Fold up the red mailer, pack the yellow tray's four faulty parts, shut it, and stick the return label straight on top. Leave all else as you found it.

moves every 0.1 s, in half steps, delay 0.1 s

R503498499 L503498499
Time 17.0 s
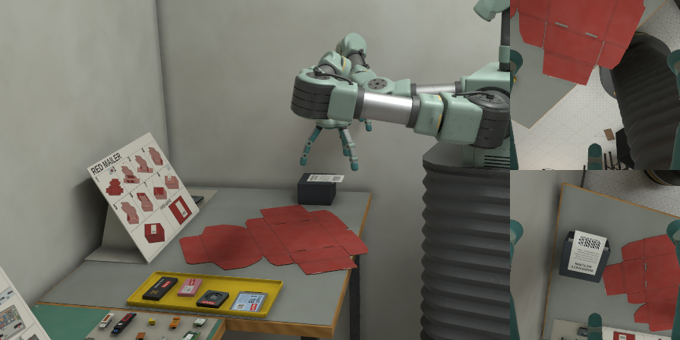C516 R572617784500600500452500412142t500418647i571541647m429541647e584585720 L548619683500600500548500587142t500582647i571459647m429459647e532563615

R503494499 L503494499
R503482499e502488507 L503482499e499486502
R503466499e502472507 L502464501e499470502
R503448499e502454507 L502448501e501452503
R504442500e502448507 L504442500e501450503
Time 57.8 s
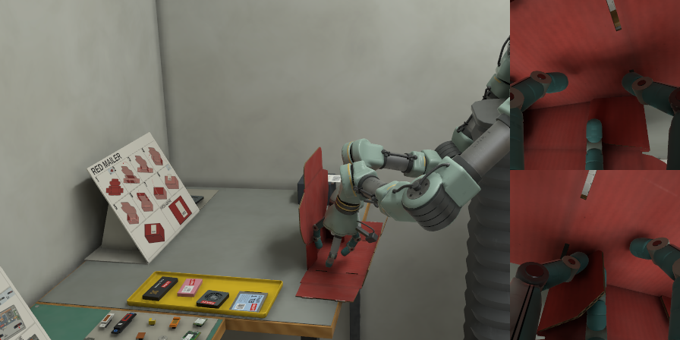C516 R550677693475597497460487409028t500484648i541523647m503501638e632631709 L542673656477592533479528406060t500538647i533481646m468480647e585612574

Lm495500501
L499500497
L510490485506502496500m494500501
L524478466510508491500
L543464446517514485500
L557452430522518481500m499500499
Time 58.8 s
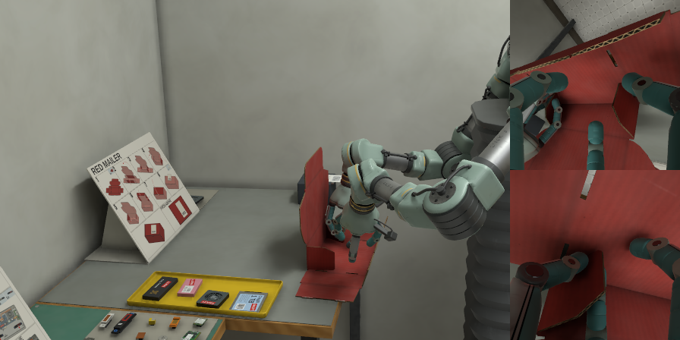C516 R550677693476597497460487409028t500484648i541523647m503501638e632631709 L559660637500584553471551419062t500538647i533481646m465481647e591605543

L580482448519514484500
L578512470m501500500
L546540497
L506554511499502497500
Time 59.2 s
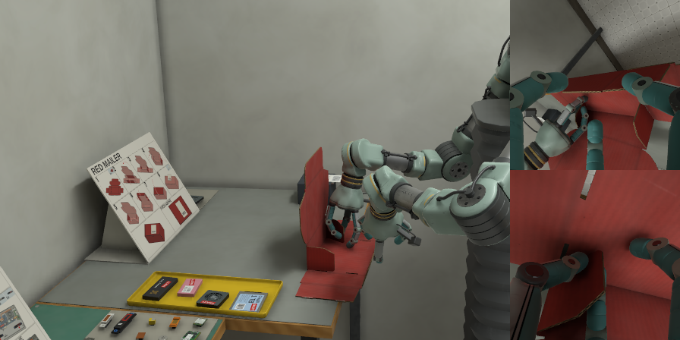C516 R550677693476597497460487409028t500484648i540523647m502501638e632631709 L572660630509579560470560426061t500538647i533481646m466481647e599605533

L464538516500500496500
L440510515498500493500
L428488515497500490500
L427484521493500484500
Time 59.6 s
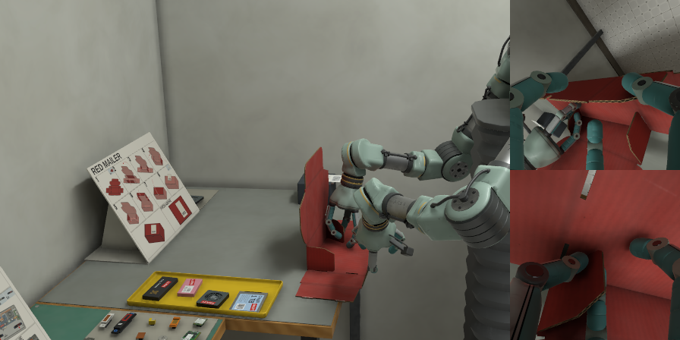C516 R550677693476597497460487409028t500484648i541523647m503501638e632631709 L564664633513579560473561425061t500538647i533481646m466481647e594606540

L433486534493500480500
L441488548492500477500
L459486561495500481500
L480484569494500487500
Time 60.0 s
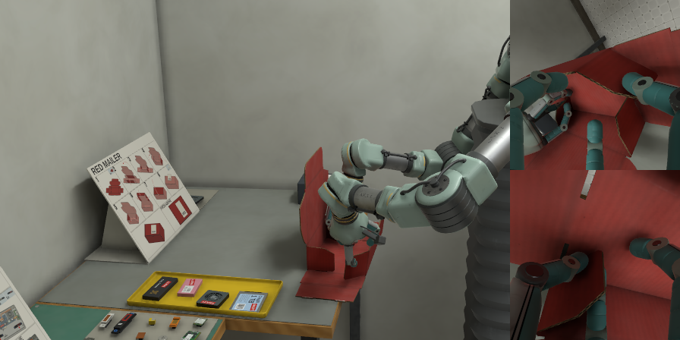C516 R550677693476597497460487409028t500484648i541523647m503501638e632631709 L553662640524579556481560423062t500539647i533481646m466481647e583603554

L505486571
L526488566
L545494556500500500500t500498500
L557498548
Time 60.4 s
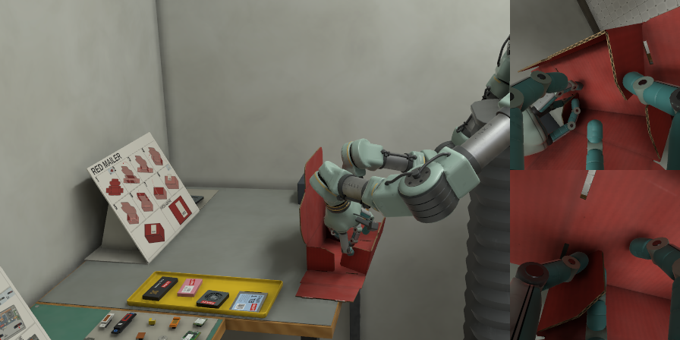C516 R550677693476597497460487409028t500484648i541523647m503501638e632631709 L556660652526580555482560422062t500540647i533481646m466481647e580604563

L555504534
L547508523
L541512511t500499499
L536512507
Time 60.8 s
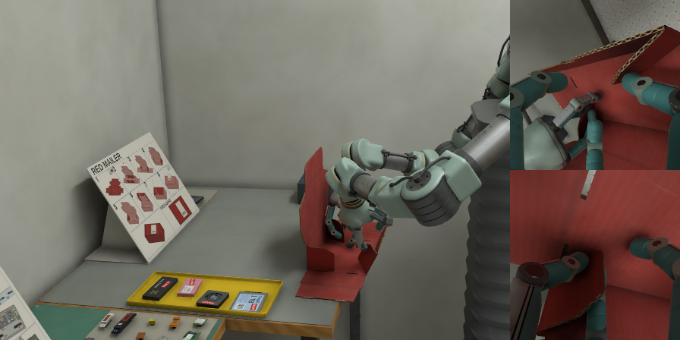C516 R550677693476597497460487409028t500484648i541523647m503501638e632631709 L565661657526580555482560422061t500538647i533481646m466481647e582606563

L526508504
L514504501
hold
hold
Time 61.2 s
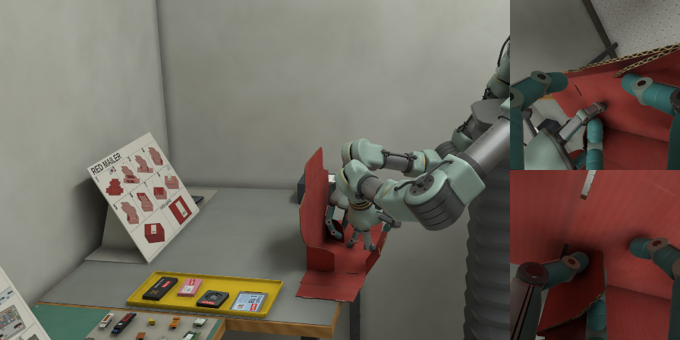C516 R550677693476597497460487409028t500484648i541523647m503501638e632631709 L569662658526579555482560422061t500538646i533481646m466481647e583608563

Lt500500501
L498498499
L493482497
L484462492t500501500
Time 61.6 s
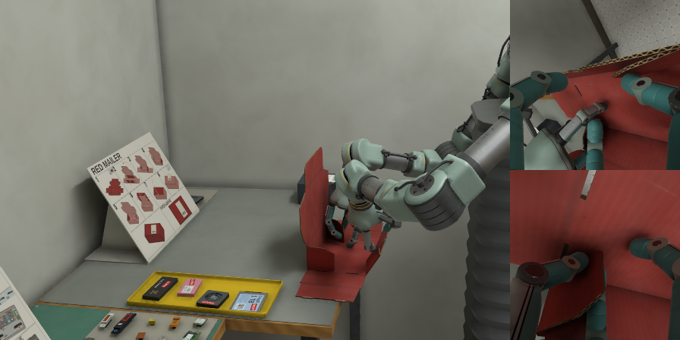C516 R550677693476597497460487409028t500484648i541523647m503501638e632631709 L568662658526580555482560422060t500538647i533481646m466481647e583607562

L473436487
L465418480
L458424458499500502500
L457450430500500506500
